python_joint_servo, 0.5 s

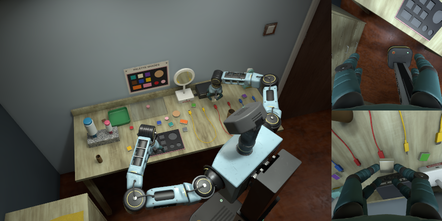R joints 94 62 -107 86 83 -73 -18, 534 -404 108, 12 -12 -99, 71 70 0, 28, tips 19 -22 131, 19 22 131, -19 19 131, -19 -20 131. L joints 102 65 -90 119 -80 97 -35, 408 240 247, 0 0 -100, 0 -100 0, 112, tips 19 66 131, 19 -66 131, -19 -66 131, -19 66 131. Torso joints 688. Base. Camera -179 586 1440, 50 -39 -78, -67 -74 -5
right.servo_j([1.638, 1.089, -1.872, 1.506, 1.448, -1.271, -0.323])
right.gripper.move(0.028)
right.move_thumb(0.019, -0.022, 0.131)
right.move_index(0.019, 0.022, 0.131)
right.move_middle(-0.019, 0.019, 0.131)
right.move_ring(-0.019, -0.020, 0.131)
left.servo_j([1.776, 1.133, -1.563, 2.080, -1.398, 1.696, -0.611])
left.gripper.move(0.112)
left.move_thumb(0.019, 0.066, 0.131)
left.move_index(0.019, -0.066, 0.131)
left.move_middle(-0.019, -0.066, 0.131)
left.move_ring(-0.019, 0.066, 0.131)
torso.move(0.688)
base.move(0.000, 0.000, 0.000)

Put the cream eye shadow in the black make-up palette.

right.servo_j([1.642, 1.105, -1.873, 1.522, 1.445, -1.271, -0.321])
right.gripper.move(0.024)
right.move_thumb(0.019, -0.020, 0.131)
right.move_index(0.019, 0.020, 0.130)
right.move_middle(-0.019, 0.020, 0.131)
left.servo_j([1.782, 1.135, -1.559, 2.096, -1.394, 1.699, -0.597])
base.move(0.078, 0.097, 0.239)
